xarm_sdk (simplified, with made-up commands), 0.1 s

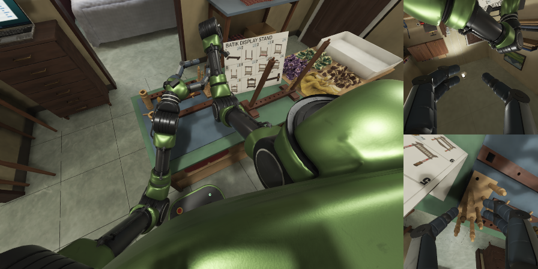R 716 -408 158, 0 1 -100, -50 86 1, 44, tips 0 -31 145, 12 30 147, -12 30 147. L 493 -221 362, 24 -94 23, 91 30 27, 39, tips 0 29 145, 12 -28 146, -12 -27 146. Base. Head -26 61. Camera 93 -30 673, 43 -21 -88, -43 -90 0
right.set_servo_cartesian([715.6, -407.7, 158.4, 179.7, 0.1, -149.8])
right.set_gripper_position(297)
right.move_thumb(0.0, -31.0, 145.1)
right.move_index(11.5, 30.1, 147.0)
right.move_middle(-11.5, 30.2, 146.8)
left.set_servo_cartesian([492.7, -221.1, 362.0, 49.2, 69.2, -24.4])
left.set_gripper_position(266)
left.move_thumb(0.0, 29.0, 145.1)
left.move_index(11.5, -27.9, 146.4)
left.move_middle(-11.5, -27.3, 146.2)
base.move(0.0, 0.0, 0.0)
head.move(-25.7, 61.1)

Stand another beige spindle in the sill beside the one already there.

right.set_servo_cartesian([715.8, -407.6, 155.9, 179.7, 0.1, -149.8])
right.set_gripper_position(283)
right.move_thumb(0.0, -29.1, 145.7)
right.move_index(11.5, 27.1, 146.9)
right.move_middle(-11.5, 27.8, 146.8)
left.set_servo_cartesian([492.2, -221.3, 362.2, 49.2, 69.2, -24.4])
left.set_gripper_position(268)
left.move_thumb(0.0, 29.3, 145.0)
left.move_index(11.5, -27.5, 146.3)
left.move_middle(-11.5, -27.4, 146.1)
head.move(-25.6, 61.1)
